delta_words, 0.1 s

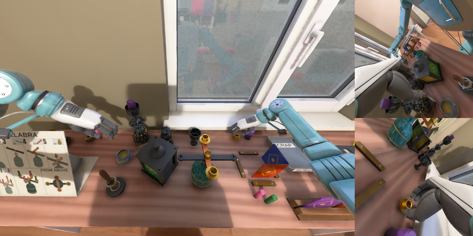R 334 497 424, 2 98 18, -100 0 7, 35, tips 15 22 124, 21 71 125, 4 72 126. L -241 301 250, 5 98 22, -100 5 2, 31, tips 15 -24 125, 21 -70 126, 4 -70 126. Base. Head 0 42. Camera 545, 0 67 74, 100 0 0

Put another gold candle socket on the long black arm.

R left 1 down 10 tipaway 0 open 1t500500500i500500500m500500500 Lt500500500i500500500m500500500
